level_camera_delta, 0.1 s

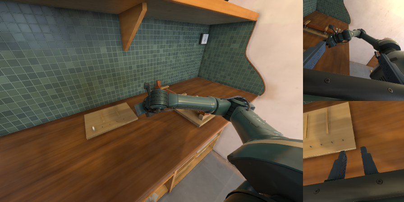R -56 323 427, -39 69 62, 84 -2 54, 30. L -287 48 124, 88 13 46, 47 -19 -86, 110. Base. Head -26 32. Camera 429, 0 53 85, 100 0 0

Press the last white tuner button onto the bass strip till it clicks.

R450510487500500501500 L500500500
